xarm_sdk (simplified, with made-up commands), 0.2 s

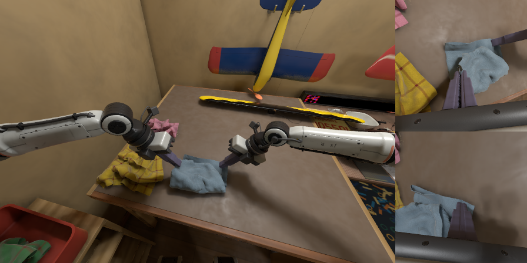R 451 -106 797, 11 49 -87, -19 -85 -50, 0. L 416 79 869, 10 -42 -90, -24 -89 38, 2. Base. Head 0 45. Camera 151 0 1300, 71 0 -71, 0 -100 0
right.set_servo_cartesian([450.7, -105.7, 797.0, -150.1, 0.0, -12.6])
right.set_gripper_position(0)
left.set_servo_cartesian([416.3, 78.8, 869.0, 156.9, -11.0, -10.5])
left.set_gripper_position(17)
base.move(0.0, 0.0, 0.0)
head.move(0.1, 45.0)

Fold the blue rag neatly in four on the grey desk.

right.set_servo_cartesian([450.6, -105.7, 796.2, -150.2, 0.0, -12.6])
right.set_gripper_position(2)
left.set_servo_cartesian([400.7, 83.2, 884.7, 154.3, -14.0, -8.4])
left.set_gripper_position(0)
base.move(0.0, 0.1, 0.0)
head.move(0.3, 45.0)
